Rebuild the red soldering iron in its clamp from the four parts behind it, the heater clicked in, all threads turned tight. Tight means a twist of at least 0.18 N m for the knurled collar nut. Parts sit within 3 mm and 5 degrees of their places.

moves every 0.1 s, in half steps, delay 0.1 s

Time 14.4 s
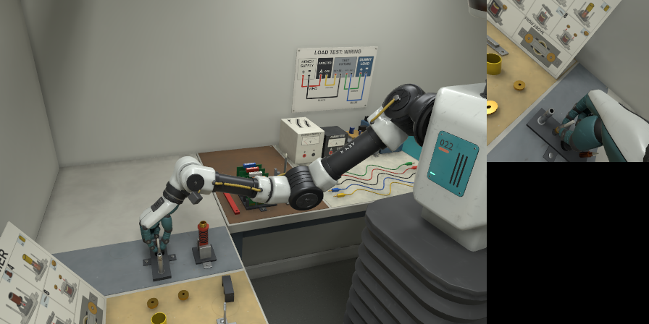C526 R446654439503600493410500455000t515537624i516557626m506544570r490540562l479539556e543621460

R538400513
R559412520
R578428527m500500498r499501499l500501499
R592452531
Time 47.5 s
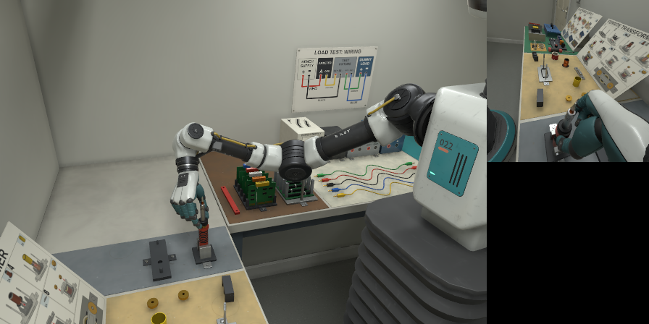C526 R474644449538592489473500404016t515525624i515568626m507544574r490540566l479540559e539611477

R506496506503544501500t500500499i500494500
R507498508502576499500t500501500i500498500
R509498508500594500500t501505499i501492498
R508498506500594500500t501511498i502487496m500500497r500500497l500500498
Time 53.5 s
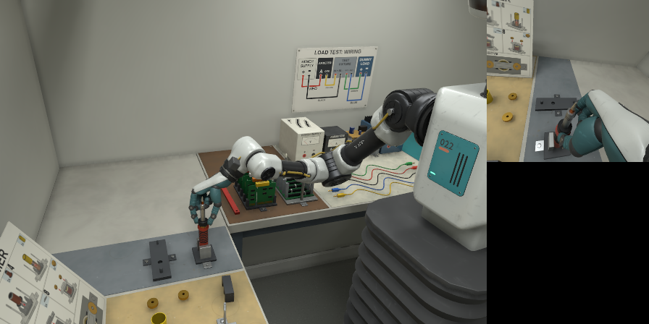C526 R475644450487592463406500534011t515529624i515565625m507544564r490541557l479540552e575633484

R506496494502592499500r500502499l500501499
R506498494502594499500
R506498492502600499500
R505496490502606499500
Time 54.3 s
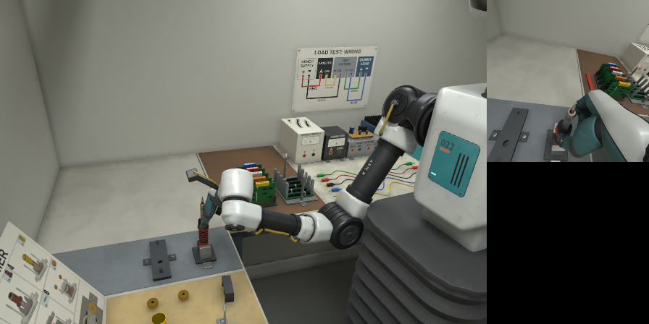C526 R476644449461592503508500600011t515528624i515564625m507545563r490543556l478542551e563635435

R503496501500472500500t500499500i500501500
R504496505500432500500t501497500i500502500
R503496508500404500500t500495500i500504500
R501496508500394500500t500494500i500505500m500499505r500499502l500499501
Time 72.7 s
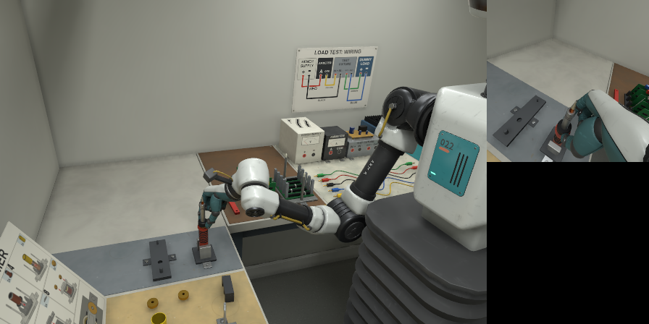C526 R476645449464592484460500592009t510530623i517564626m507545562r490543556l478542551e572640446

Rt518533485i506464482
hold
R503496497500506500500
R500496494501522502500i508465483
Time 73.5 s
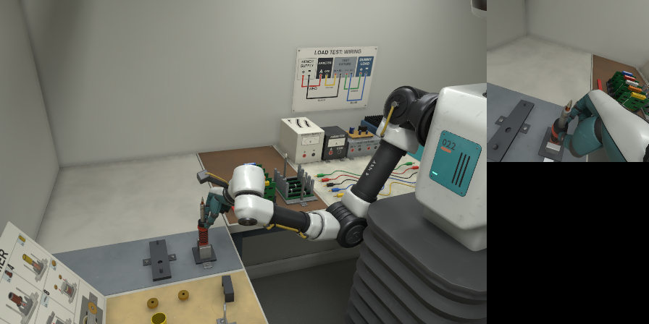C526 R478645450462592493482499598007t514531623i515562625m507545562r490543556l478542551e570639440

hold
Rt508517495i503483494
Rt500501500i500500501
Rt500498500i500502500
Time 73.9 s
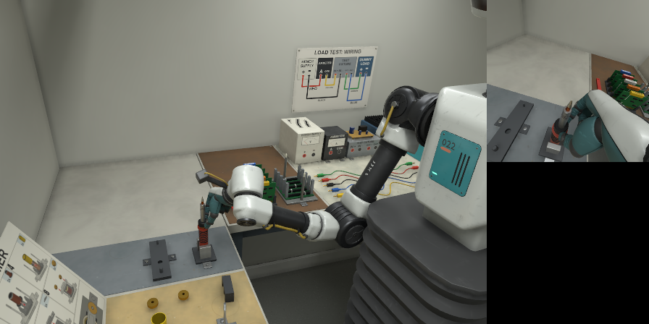C526 R477645450462592493482500598008t513531623i515563625m507545562r490543556l478542551e569639440

R492494494500500500500t502496500i500503500
R495496497t503490500i500508499m500500502r500499502l500499501
Rt504480500i501518498m500499507r500500504l501497503
Rt502484501i501517499m499499508r500499504l500499503
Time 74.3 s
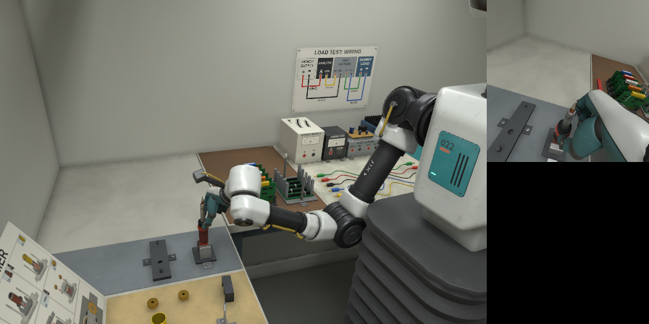C526 R476644449462592494483500598023t514520624i515573625m507545565r490542558l478541552e568638440

Rt501491501i500509500m499498508r501497504l501499505
Rm499500505r500498504l501499504
Rm500500504r500499504l501499504
Ri500499500r500501503
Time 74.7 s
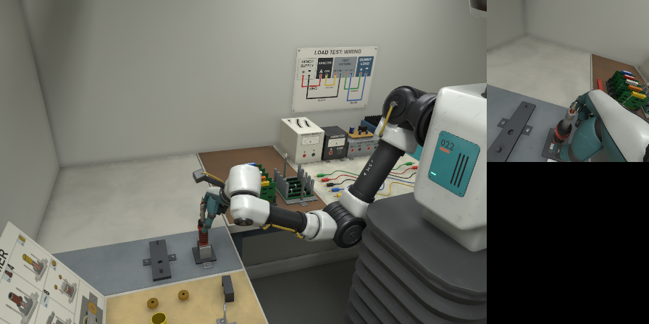C526 R476644449462592493483500598036t515511625i515583625m506543573r490540563l479539558e568638440

R501496497i500499500r500500502l500500502
R501486497500496500500r500500502
R502472499500488500500
R502450499500478500500
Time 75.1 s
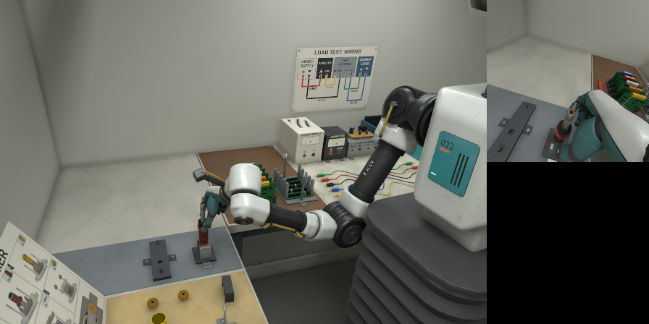C526 R476642449462592492479500598036t515511625i515582625m506543574r490540566l478539560e568638440

R501432502500470500500
R501418502500464500500
R501416502500462500500
R503420503500462500500
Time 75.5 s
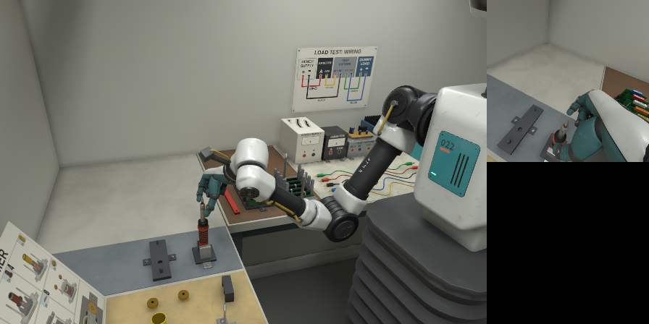C526 R476629449465592484459500591036t515511625i515582625m506543574r490540566l478539560e564637444

R506422506500462500500
R514432516500462500500
R523446530499464503500
R532462538499470503500
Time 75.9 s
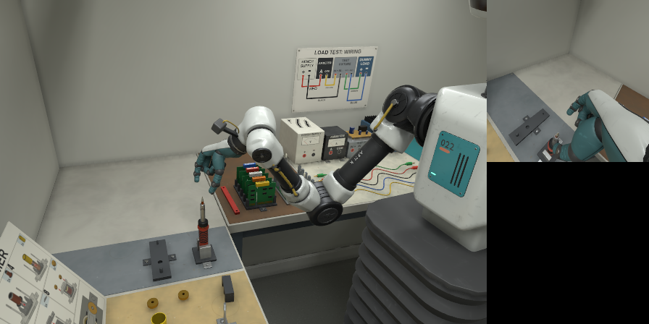C526 R478613453471592474433500574036t515511625i515582625m506543574r490540566l478539560e557631464

R530476532500478500500
R525488525500486500500
R521494518500490500500
R515496508499492498500
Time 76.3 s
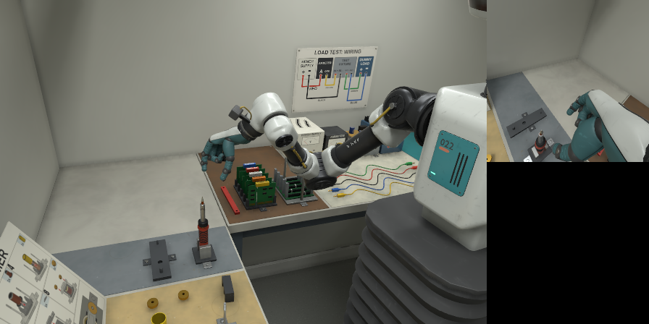C526 R483610459473592471425499566036t515511625i515582625m506543574r490540566l478539560e560624488

R508496497
hold
hold
hold
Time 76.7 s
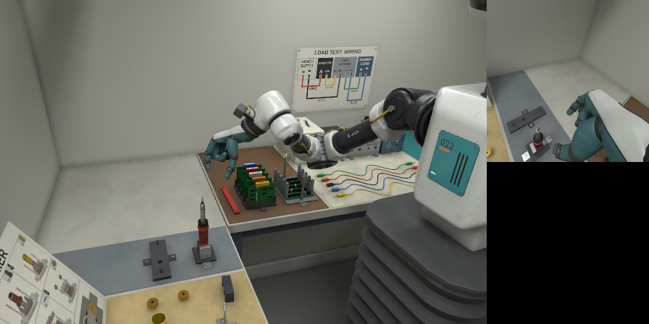C526 R485610460475592470423500564036t515511625i515582625m506543574r490540566l478539560e564615502

R499498496
hold
hold
hold
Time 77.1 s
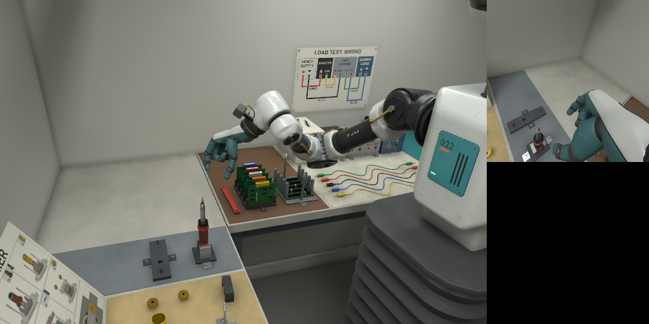C526 R484610460475592470423500564036t515511625i515582625m506543574r490540566l478539560e564615502

hold
hold
hold
hold
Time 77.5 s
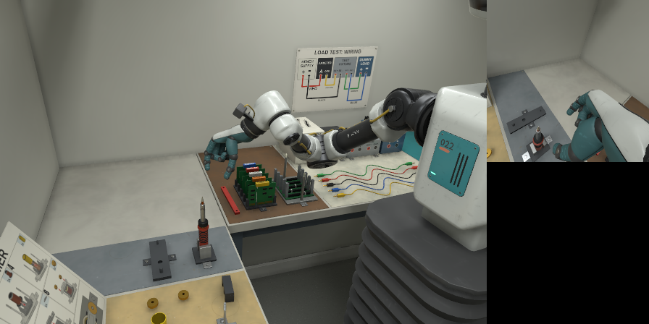C526 R484610460475592470423500564036t515511625i515582625m506543574r490540566l478539560e564615502

hold
hold
hold
hold
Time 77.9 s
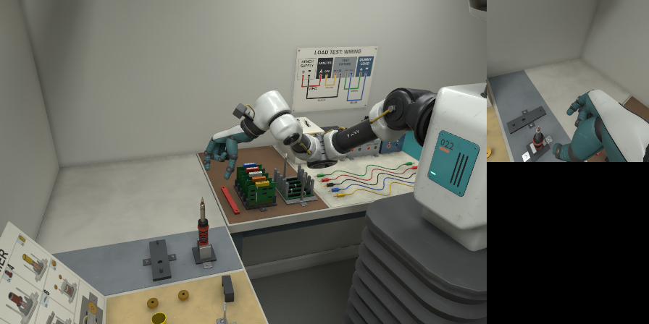C526 R484610460475592470423500564036t515511625i515582625m506543574r490540566l478539560e564615502

done
